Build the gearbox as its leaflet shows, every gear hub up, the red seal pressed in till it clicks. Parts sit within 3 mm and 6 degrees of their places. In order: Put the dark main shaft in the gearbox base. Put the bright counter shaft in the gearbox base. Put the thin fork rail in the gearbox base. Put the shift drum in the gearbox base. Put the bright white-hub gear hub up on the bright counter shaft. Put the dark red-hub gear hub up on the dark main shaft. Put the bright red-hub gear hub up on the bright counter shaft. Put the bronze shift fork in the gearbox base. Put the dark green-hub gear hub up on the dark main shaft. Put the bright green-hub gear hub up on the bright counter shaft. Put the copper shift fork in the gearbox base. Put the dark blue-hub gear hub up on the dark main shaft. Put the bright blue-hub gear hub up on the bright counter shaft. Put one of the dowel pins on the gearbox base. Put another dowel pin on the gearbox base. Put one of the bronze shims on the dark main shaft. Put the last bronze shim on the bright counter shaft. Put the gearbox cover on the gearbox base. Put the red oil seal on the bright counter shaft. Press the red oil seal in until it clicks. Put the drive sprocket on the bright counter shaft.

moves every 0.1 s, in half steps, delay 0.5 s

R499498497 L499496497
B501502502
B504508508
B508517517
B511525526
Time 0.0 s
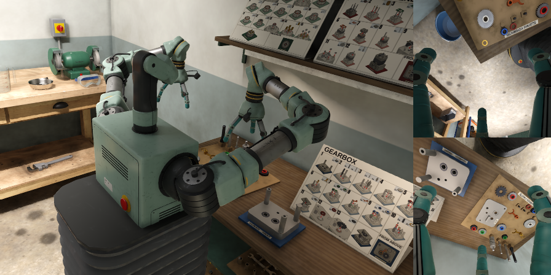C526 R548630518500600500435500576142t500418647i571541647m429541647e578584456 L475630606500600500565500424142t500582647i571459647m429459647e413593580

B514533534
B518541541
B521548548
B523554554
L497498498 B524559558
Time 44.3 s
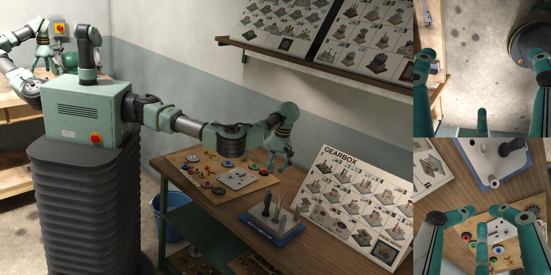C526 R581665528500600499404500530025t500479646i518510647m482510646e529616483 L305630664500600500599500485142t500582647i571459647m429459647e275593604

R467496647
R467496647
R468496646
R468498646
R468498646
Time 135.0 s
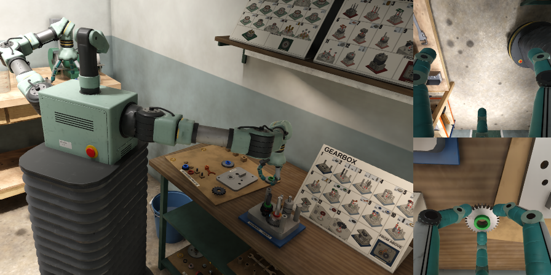C526 R585693551499600501475499597046t500473645i523514645m466519646e550618492 L337629655499600500595501468142t500582647i571459647m429459647e295594603

hold
hold
hold
hold
hold
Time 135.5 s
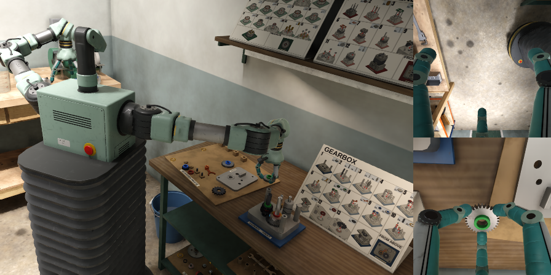C526 R584692553500600500475500597046t500473645i523514645m466519646e550618493 L335630656500600500595500468142t500582647i571459647m429459647e295594603

hold
R490472485500494500500
R479448472500486500500
R468418451500478500500
R462402431500470500500
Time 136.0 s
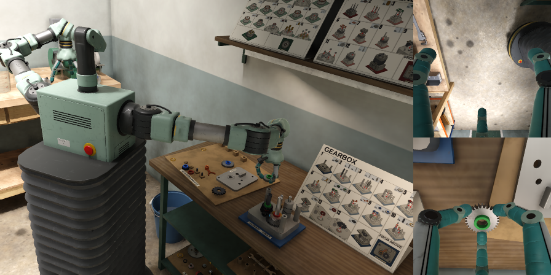C526 R584692553500600500475500597046t500473645i523514645m466519646e550618493 L335630657500600500595500468142t500582647i571459647m429459647e295594603

R463400413500464500500
R468410396500458500500
R479424386500454500500
R490434378500452500500
R501440375500450500500
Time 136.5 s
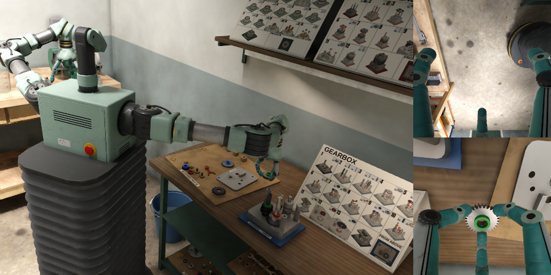C526 R581685549500600500468500595046t500473645i523514645m466519646e549617488 L335630657500600500595500468142t500582647i571459647m429459647e295594603

R508444375499450502500
R516448375499450502500e462492427
R517448376500450500500e461488433
R519452377500452500500e459478436
R515456379500452500500m519490494e460470442
